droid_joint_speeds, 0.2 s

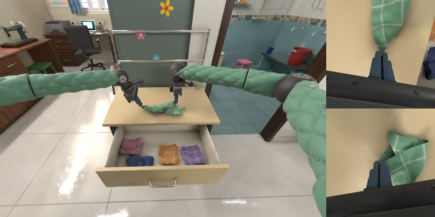R joints 87 30 -94 86 -90 85 -35, 860 -84 840, -5 0 -100, -100 -3 5, 2. L joints 90 47 -99 103 96 -59 -36, 807 146 857, 11 -39 -92, -99 -4 -10, 2. Torso joints 593. Base. Head 0 39. Camera 151 2 1363, 77 0 -64, 0 -100 0

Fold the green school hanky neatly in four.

[0.06, 0.04, 0.03, 0.12, -0.08, -0.04, 0.08, 0.99, 0.00, 0.00, 0.00, 0.00, 0.00, 0.00, 0.00, 0.96, 0.000, 0.000, 0.000, 0.00, 0.00, 0.00]
